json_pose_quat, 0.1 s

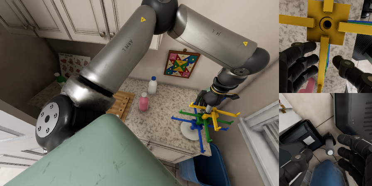R 60 -327 558, -1 0 -100, 0 100 0, 40, tips 0 -30 145, 23 28 146, 0 28 146, -23 28 146. L 555 8 1227, 11 -1 -99, -87 -49 -9, 22, tips 0 21 145, 23 -23 147, 0 -19 147, -23 -19 147. Base. Head 45 48. Camera 110 54 1664, 47 47 -74, 70 -71 0
{"right": {"position": [0.060, -0.327, 0.558], "rotation": [0.007, 0.001, -1.000, 0.001], "gripper": 0.040, "thumb": [0.000, -0.030, 0.145], "index": [0.023, 0.028, 0.146], "middle": [0.000, 0.028, 0.146], "ring": [-0.023, 0.028, 0.146]}, "left": {"position": [0.555, 0.008, 1.227], "rotation": [0.023, -0.862, 0.504, -0.048], "gripper": 0.022, "thumb": [0.000, 0.021, 0.145], "index": [0.023, -0.023, 0.147], "middle": [0.000, -0.019, 0.147], "ring": [-0.023, -0.019, 0.147]}, "base": [0.000, 0.000, 0.000], "head": [0.780, 0.838]}

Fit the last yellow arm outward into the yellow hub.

{"right": {"rotation": [0.006, 0.001, -1.000, 0.002]}, "left": {"position": [0.555, 0.008, 1.238], "thumb": [0.000, 0.020, 0.145], "index": [0.023, -0.021, 0.147], "ring": [-0.023, -0.020, 0.147]}, "head": [0.778, 0.838]}
